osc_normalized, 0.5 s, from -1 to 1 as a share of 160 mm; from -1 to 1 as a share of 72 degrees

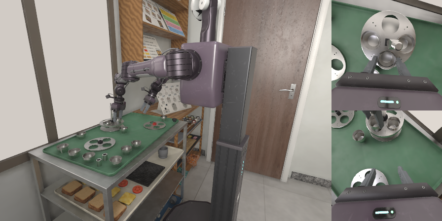R 590 -130 108, 26 46 -85, 87 -49 0, 64. L 661 61 80, 16 5 -99, 27 -96 0, 55. Base. Camera -272 801 464, 55 -79 -27, -82 -58 1

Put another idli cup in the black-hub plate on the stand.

[0.000, 0.000, 0.000, 0.000, 0.000, 0.000, -0.16, 0.000, -0.002, -0.074, 0.001, 0.002, 0.000, -0.27, 0.000, 0.000, 0.000]
